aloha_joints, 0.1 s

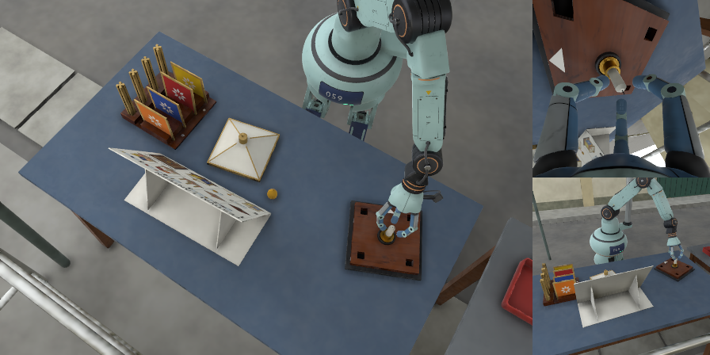R joints -33 37 108 -66 21 99, 487 254 110, 41 -4 -91, 91 -9 41, 39, tips 0 -28 147, 24 14 147, -24 14 147. Torso joints 290. Base. Camera 1073 67 1404, -43 -14 -89, -31 95 0
[-0.578, 0.653, 1.889, -1.150, 0.358, 1.732, 0.28, 0.000, -0.028, 0.147, 0.024, 0.014, 0.147, -0.024, 0.014, 0.147, 0.290, 0.000, 0.000, 0.000]

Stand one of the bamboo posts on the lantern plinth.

[-0.574, 0.560, 1.913, -0.994, 0.389, 1.562, 0.28, 0.000, -0.028, 0.147, 0.023, 0.014, 0.147, -0.024, 0.015, 0.147, 0.290, 0.000, 0.000, 0.000]
